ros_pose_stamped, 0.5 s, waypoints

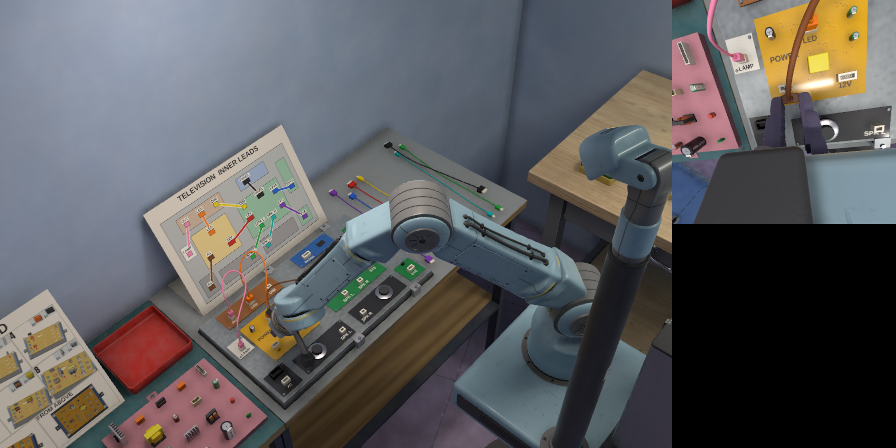R 526 380 99, 50 1 -87, 0 -100 -1, 15. Base. Camera -267 877 1343, 53 -46 -71, -71 -70 -7
pose: {position: {x: 0.5262, y: 0.3800, z: 0.0988}, orientation: {x: -0.966, y: 0.000, z: -0.257, w: 0.005}}
gripper: {position: 0.0151}
base: {forward: 0.0000, left: 0.0000, turn_left: 0.000}

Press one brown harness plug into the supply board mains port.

pose: {position: {x: 0.5320, y: 0.3900, z: 0.0705}, orientation: {x: -0.947, y: 0.000, z: -0.320, w: 0.006}}
gripper: {position: 0.0004}
